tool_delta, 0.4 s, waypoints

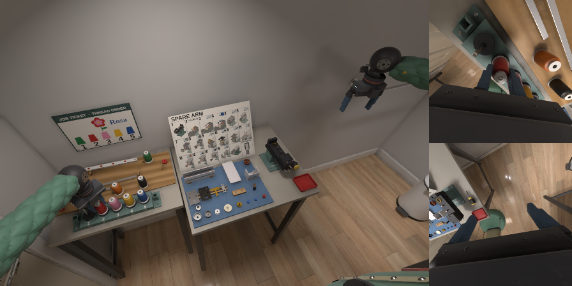R 613 533 716, 0 100 0, 99 0 13, 110. L -485 794 391, 0 100 0, 56 0 83, 33. Base. Camera 1722, 0 73 69, 100 0 0

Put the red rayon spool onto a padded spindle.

R500500500 L500500501499501500511 B500500500
